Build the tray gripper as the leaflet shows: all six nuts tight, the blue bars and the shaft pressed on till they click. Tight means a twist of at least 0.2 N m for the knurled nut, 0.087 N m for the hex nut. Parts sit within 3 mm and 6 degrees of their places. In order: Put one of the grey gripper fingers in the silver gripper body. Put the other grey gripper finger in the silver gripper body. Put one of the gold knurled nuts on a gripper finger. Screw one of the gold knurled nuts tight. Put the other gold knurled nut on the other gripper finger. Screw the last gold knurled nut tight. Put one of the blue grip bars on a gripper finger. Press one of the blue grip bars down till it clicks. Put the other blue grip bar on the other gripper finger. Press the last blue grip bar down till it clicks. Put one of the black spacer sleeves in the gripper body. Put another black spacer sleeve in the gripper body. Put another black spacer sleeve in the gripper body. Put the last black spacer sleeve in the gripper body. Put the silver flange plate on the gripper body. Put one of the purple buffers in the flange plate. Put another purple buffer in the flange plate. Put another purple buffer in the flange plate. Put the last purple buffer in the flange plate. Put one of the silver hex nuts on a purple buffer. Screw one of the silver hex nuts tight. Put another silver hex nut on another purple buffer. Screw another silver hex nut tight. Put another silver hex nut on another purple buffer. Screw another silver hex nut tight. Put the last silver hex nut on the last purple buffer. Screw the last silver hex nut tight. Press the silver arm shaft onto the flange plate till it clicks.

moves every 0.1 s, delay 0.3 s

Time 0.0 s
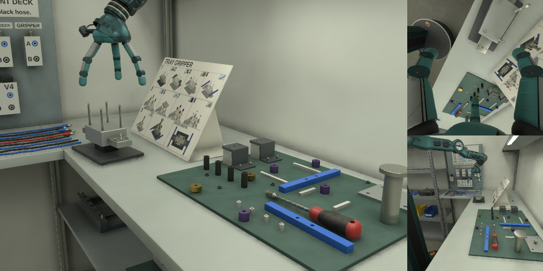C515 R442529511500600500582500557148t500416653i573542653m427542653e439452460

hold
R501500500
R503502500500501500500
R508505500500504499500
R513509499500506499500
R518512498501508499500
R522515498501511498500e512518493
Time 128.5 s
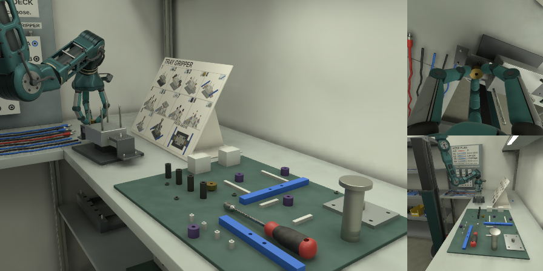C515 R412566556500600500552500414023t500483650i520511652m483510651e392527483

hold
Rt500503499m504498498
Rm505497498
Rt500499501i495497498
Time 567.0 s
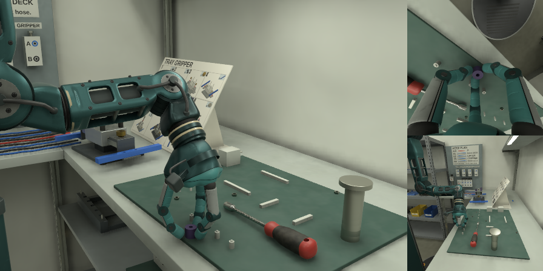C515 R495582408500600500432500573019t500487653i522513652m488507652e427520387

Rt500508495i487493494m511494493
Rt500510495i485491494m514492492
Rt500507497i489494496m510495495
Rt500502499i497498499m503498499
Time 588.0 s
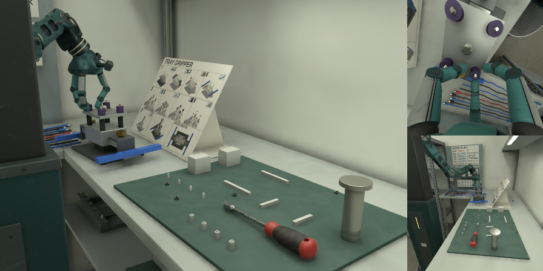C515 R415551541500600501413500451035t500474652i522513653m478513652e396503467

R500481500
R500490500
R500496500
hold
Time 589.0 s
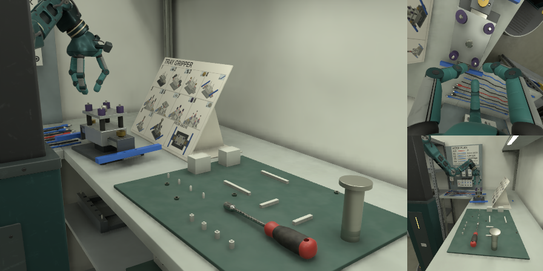C515 R415539541500600501413500451035t500474652i522513653m478513652e396501469

Rt500533485i494496502m506496503
Rt500516490i495497500
Rt500506495m505497500
Rt500499501i496498497m505497497
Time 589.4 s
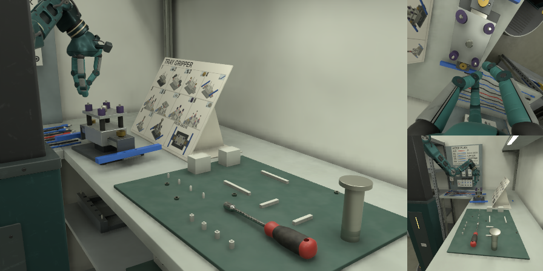C515 R415539541500600501413500451027t500516647i521512661m479512661e396501469

Rt500490506i494497485m506497485
Rt500476513i496498466m504498466
Rt500476511i504502457m495503457
Rt500478509i509505467m491505467
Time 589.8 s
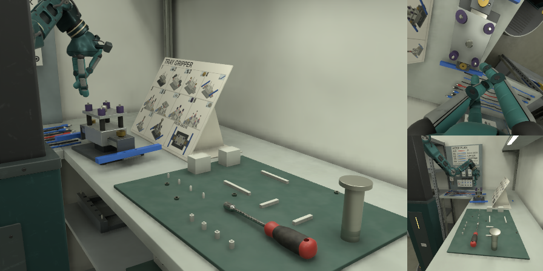C515 R415539541500600501413500451029t500532638i516509661m485509661e396501469

Rt500479511m495503478
Rt500487506i503502495m497502494
Rt500495502i501501497m498501497
Rt500497501 B499500500
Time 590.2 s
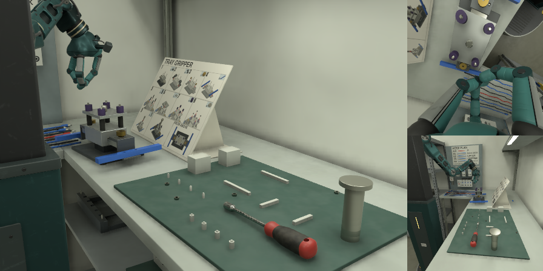C515 R415539541500600501413500451016t500514646i515509622m485509622e396501469

B492500500
Rm500500499 B480500500
B465500500
B452500500
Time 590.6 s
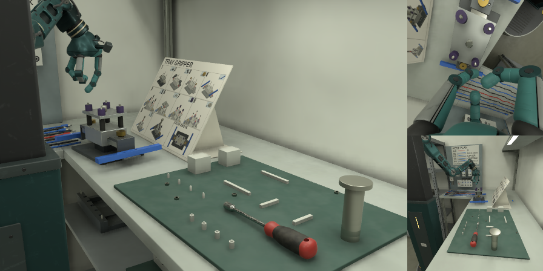C515 R415539541500600501413500451010t500500652i517510614m483510613e396501469

B443500500
B438500500
B438500500
B441500500
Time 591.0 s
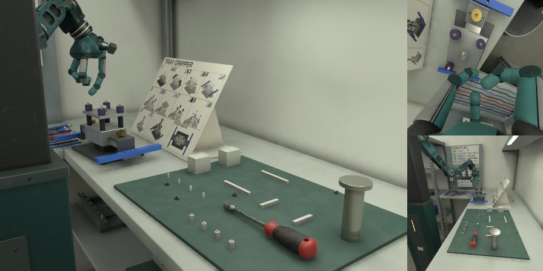C515 R422540531500600500413500451010t500500652i517510613m483510613e403501458

B449500500
B460500500
B473500500
B488500499
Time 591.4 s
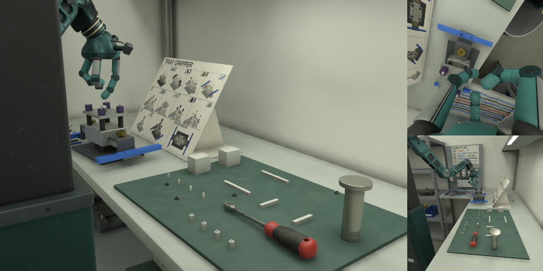C515 R436539508500600501413500451010t500500652i517510613m483510613e416501437

B498500495
B501500487
R498502503499500500500 B501500477
R502500499 B501500467
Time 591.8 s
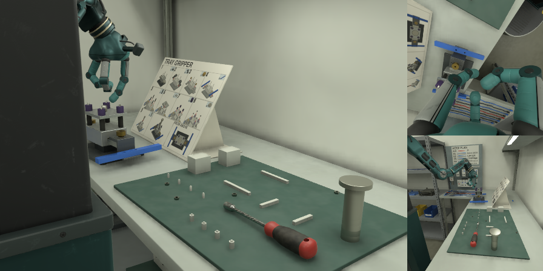C515 R443538497500600501413500451010t500500652i517510613m483510613e423501426

B500500457
R503499498 B499500449
B500500442
R500500501 B500500435
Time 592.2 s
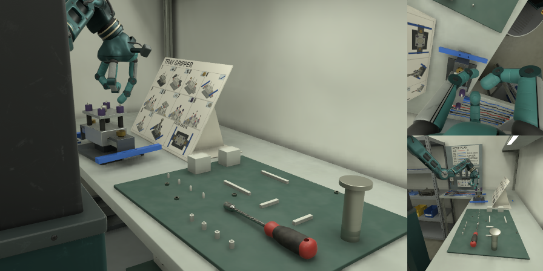C515 R450539498500600500410500456010t500500652i517510613m483510613e426501427

B500500429
B500500424
B500500419
B500500416
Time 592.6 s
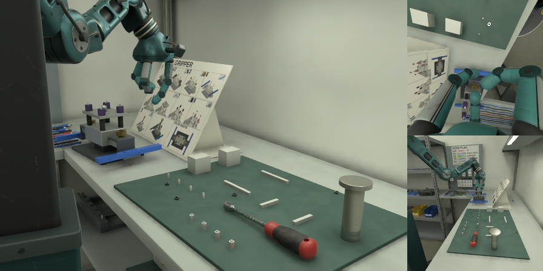C515 R473539492500600500404500472010t500500652i517510613m483510613e438501427

R501500499 B500500414
B500500414
B500500415
B500500417
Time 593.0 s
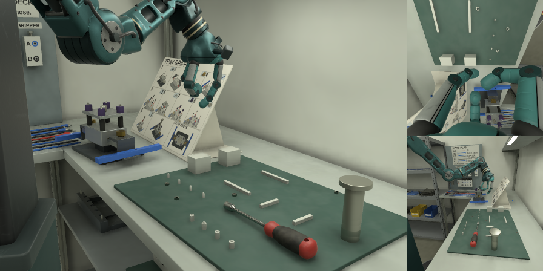C515 R503539479500600500400500494010t500500652i517510613m483510613e454501423

B500500419
B500500422
B500500428
B500500434
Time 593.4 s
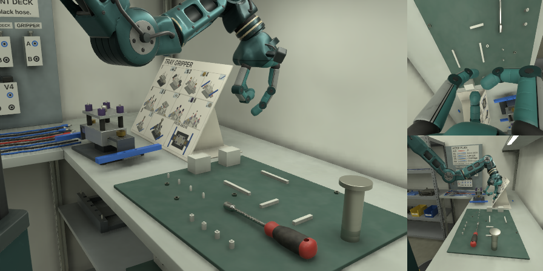C515 R531539457500600500402500519010t500500652i517510613m483510613e469501415

R499500501 B500500441
B500500449
R499500501 B500500457
B500500466
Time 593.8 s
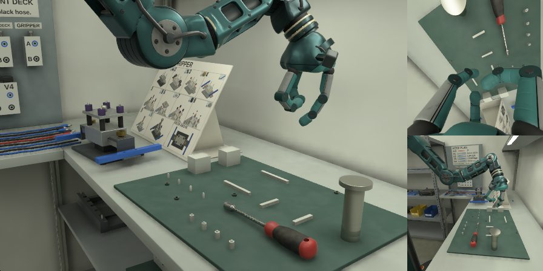C515 R550539433500600501408500539010t500500652i517510613m483510613e481501405

B500500476
R499500501 B500500486
R499500502
hold
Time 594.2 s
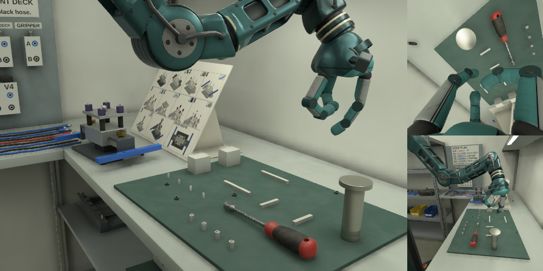C515 R558539417500600501414500551010t500500652i517510613m483510613e487501398

hold
hold
hold
R502501502500506500500
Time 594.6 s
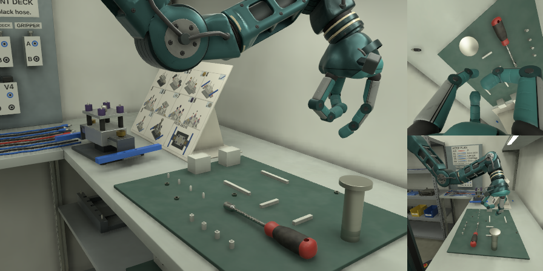C515 R560539414500600500415500553010t500500652i517510613m483510613e487501397

R504502505500513500500
R506502507500517500500
R507503508500519500500
R508503508500519501500
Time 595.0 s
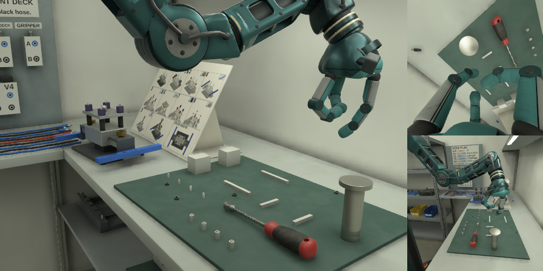C515 R560539415500600501417500555010t500500652i517510613m483510613e488500397

R507503509500519501500
R508503509501519500500
R508503510501520500500
R508503509502520499500
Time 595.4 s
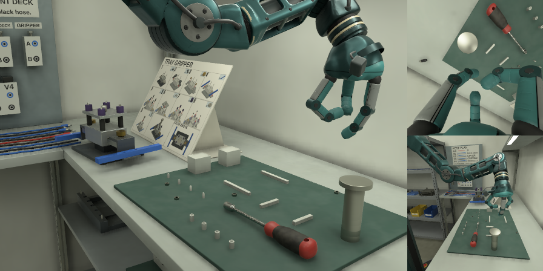C515 R563541418500600501434499575010t500500652i517510613m483510613e493494401

R507503510502519498500
R506503509503519498500
R506502509504519497500
R505502507504519496500
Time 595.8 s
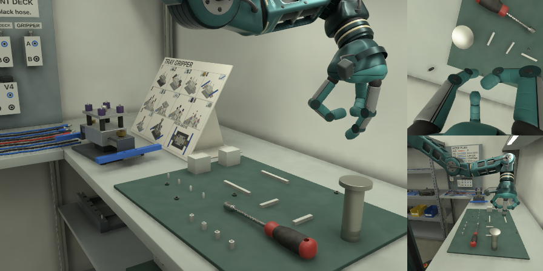C515 R566542422500600502457498590010t500500652i517510613m483510613e500485406

R504501506504518496500
R503500506504518496500
R503501506504519496500
R503501505504519496500
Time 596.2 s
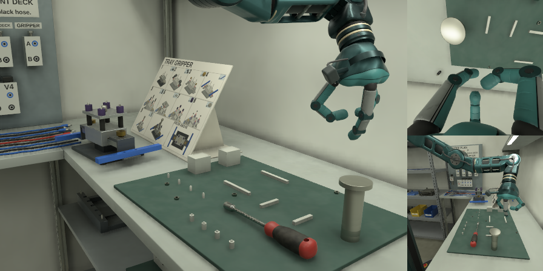C515 R569543425506600506483495598010t500500652i517510613m483510613e504478409

R503501505505518496500
R503501505506518496500
R502501505506518497500
R502500504506518497500
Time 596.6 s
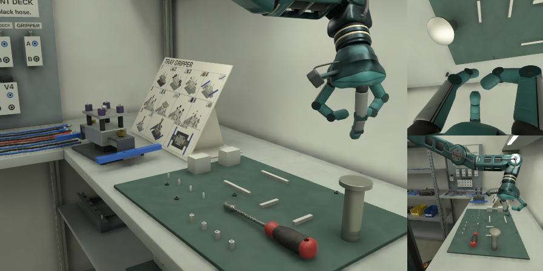C515 R570544428514599509509489599010t500500652i517510613m483510613e506473410

R502500504506518498500
R501501504506518498500
R501500505506518498500
R501501505506519499500
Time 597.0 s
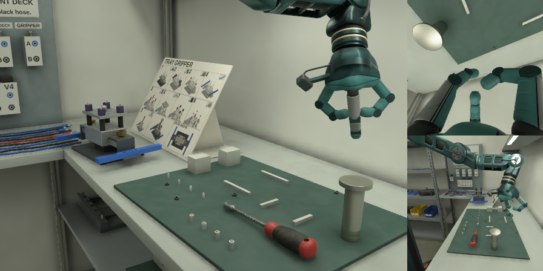C515 R572544430522597513534480592010t500500652i517510613m483510613e507472409

R501500505507519500500
R500500505507518500500
R500500504507518500500
R500500504507518501500
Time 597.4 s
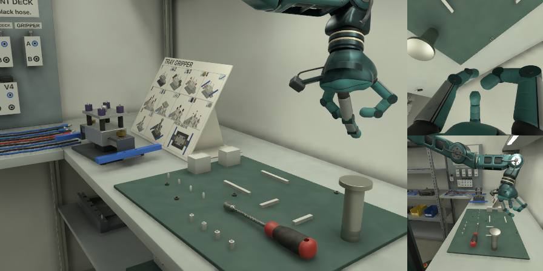C515 R572544432528595514556472578010t500500652i517510613m483510613e508471409

R500500504507518502500
R500500504506518502500
R500500504506518502500
R499500504507518502500
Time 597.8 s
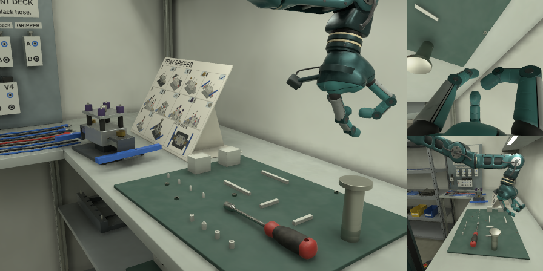C515 R573544434532594515574465557010t500500652i517510613m483510613e509471407

R498500504507518503500
R498500504506518503500
R499499504506518503500
R499500504506518504500
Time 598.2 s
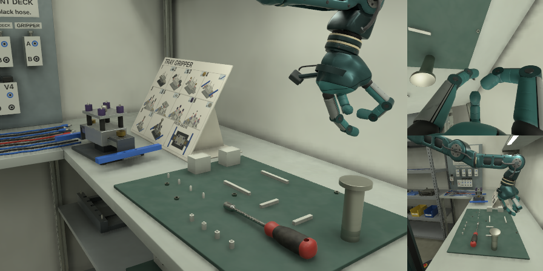C515 R573544436534593515587463533010t500500652i517510613m483510613e510470406

R498500504506518505500
R498499504505518505500
R497500503504518505500
R498500503504518505500
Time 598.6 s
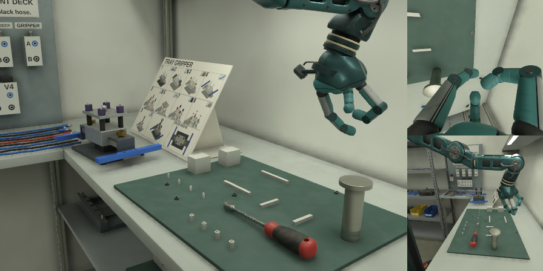C515 R572544437533593514594466505010t500500652i517510613m483510613e510471405

R498500503504518505500
R498500503504518505500
R497500503503518505500
R497500503503518506500
